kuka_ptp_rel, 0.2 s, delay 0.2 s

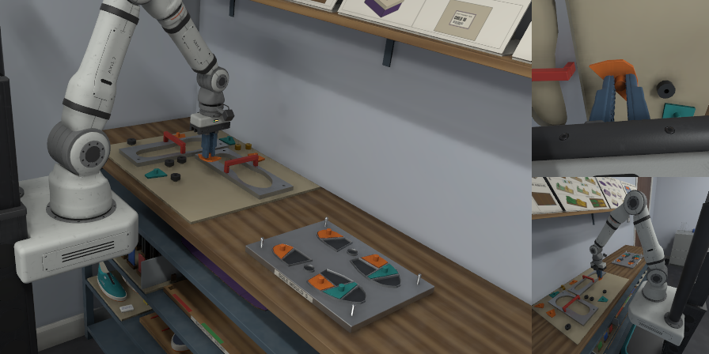R joints -8 17 124 1 39 93, 470 62 105, 0 1 -100, -100 -7 0, 11. Torso joints 508. Base. Camera -442 -1271 763, 59 69 -41, 78 -62 9

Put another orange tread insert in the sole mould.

PTP_REL {A1 7.28, A2 1.22, A3 -1.80, A4 -0.08, A5 0.79, A6 -9.99}
GRIP(0.4)
